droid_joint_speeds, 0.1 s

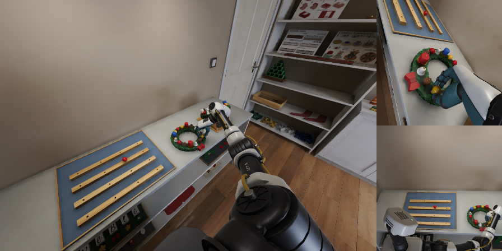R joints 35 51 56 74 -82 -65, 476 -562 881, 0 0 -100, 78 63 0, 19, tips 15 28 124, 24 61 125, 6 62 125, -10 43 56, -22 41 51. Torso joints 359. Base. Camera 71 -64 1473, 58 -52 -63, -66 -75 2

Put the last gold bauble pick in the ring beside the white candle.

[0.02, -0.04, -0.09, -0.04, 0.03, -0.07, 0.95, 0.000, 0.000, 0.000, 0.000, 0.000, 0.000, 0.000, 0.000, 0.000, 0.000, 0.000, 0.000, 0.000, 0.000, 0.000, 0.000, 0.000, 0.000, 0.00]
